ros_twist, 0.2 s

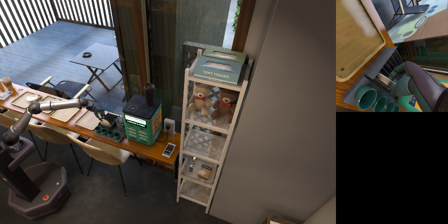R 518 -550 107, -31 -46 -83, 95 -10 -30, 0, tips 15 44 123, 23 58 125, 5 57 124, -10 43 56, -22 42 51. Base. Camera -526 -1589 1474, 68 27 -68, 37 -93 0

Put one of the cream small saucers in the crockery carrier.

twist: {linear: {x: 0.000, y: 0.000, z: 0.000}, angular: {x: 0.00, y: 0.00, z: 0.00}}
gripper: {position: 0.000}
thumb: {thumb_x: -0.002, thumb_y: -0.061, thumb_z: 0.020}
index: {index_x: 0.007, index_y: 0.053, index_z: 0.018}
middle: {middle_x: 0.000, middle_y: 0.050, middle_z: 0.021}
ring: {ring_x: 0.000, ring_y: 0.000, ring_z: 0.000}
little: {little_x: 0.000, little_y: 0.000, little_z: 0.000}
cmd_vel: {linear: {x: 0.000, y: 0.000}, angular: {z: 0.00}}
